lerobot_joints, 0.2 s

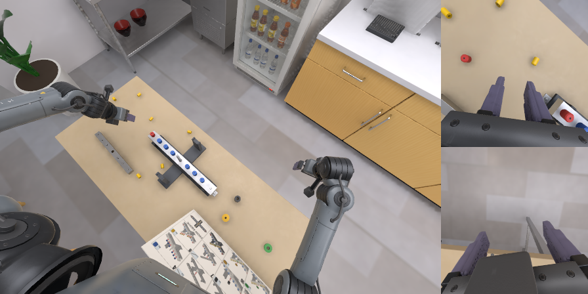R joints 9 -2 1 98 -21 -95 20, 520 -214 964, 21 0 -98, 0 -100 0, 94. L joints 30 86 -64 93 -37 -11 -74, 408 589 957, 33 8 -94, 24 -97 0, 35. Torso joints 579. Base. Head 26 69. Camera 210 25 1686, 33 16 -93, 44 -90 0
{"right_j1.pos": 9.4, "right_j2.pos": -2.1, "right_j3.pos": 1.2, "right_j4.pos": 97.6, "right_j5.pos": -20.9, "right_j6.pos": -95.3, "right_j7.pos": 19.5, "right_grip.pos": 100, "left_j1.pos": 30.3, "left_j2.pos": 86.2, "left_j3.pos": -64.0, "left_j4.pos": 93.1, "left_j5.pos": -37.3, "left_j6.pos": -10.8, "left_j7.pos": -74.0, "left_grip.pos": 37, "t1.pos": 579.3, "forward.pos": 0.0, "left.pos": 0.0, "turn_left.pos": 0.0, "pan.pos": 26.2, "tilt.pos": 68.8}

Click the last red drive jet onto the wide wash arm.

{"right_j1.pos": 9.4, "right_j2.pos": -2.1, "right_j3.pos": 1.2, "right_j4.pos": 97.6, "right_j5.pos": -20.9, "right_j6.pos": -95.3, "right_j7.pos": 19.6, "right_grip.pos": 100, "left_j1.pos": 30.3, "left_j2.pos": 82.8, "left_j3.pos": -63.4, "left_j4.pos": 81.4, "left_j5.pos": -37.6, "left_j6.pos": -7.6, "left_j7.pos": -74.0, "left_grip.pos": 37, "t1.pos": 579.3, "forward.pos": 0.0, "left.pos": 0.0, "turn_left.pos": 0.0, "pan.pos": 26.2, "tilt.pos": 68.8}
